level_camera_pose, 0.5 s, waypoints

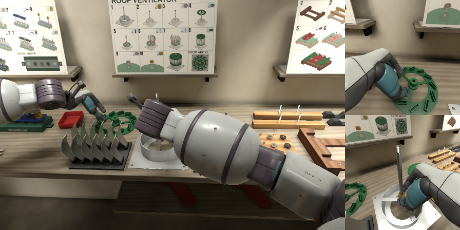R -58 494 646, -36 84 40, 75 0 66, 5, tips 22 40 153, 24 77 154, 9 55 79. L -316 515 807, 51 85 15, 28 1 -96, 29, tips 21 -24 153, 22 -92 155, 8 -54 93. Base. Camera 574, -2 55 84, 100 3 0
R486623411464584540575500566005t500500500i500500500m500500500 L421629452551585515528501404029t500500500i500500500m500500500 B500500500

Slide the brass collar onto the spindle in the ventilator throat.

R486627411464584540575500566000t500509498i501493498 Li499500500
